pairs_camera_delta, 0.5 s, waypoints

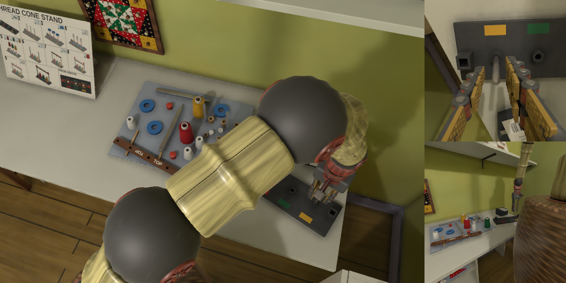R 324 159 1031, 5 49 87, -80 -50 33, 30. Base. Camera 1931, -4 -49 -87

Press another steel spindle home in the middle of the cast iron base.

position x=-9 y=-25 z=-37 rotation rx=+0.4 ry=-0.1 rz=+0.0 grip=-1 | base forward=+0 left=+0 turn_left=+0.1
